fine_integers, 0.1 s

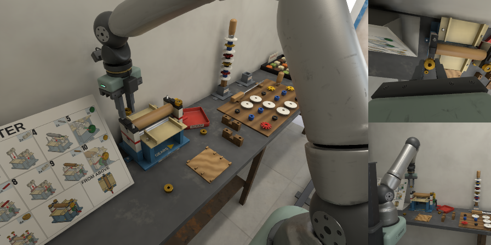R 581 51 215, -1 0 -100, 23 -97 0, 25. Base. Camera 111 284 569, 55 -56 -62, -70 -72 2
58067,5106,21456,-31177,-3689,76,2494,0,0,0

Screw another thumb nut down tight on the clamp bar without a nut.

61787,4533,20856,-30564,-7477,-13,0,1,8,0
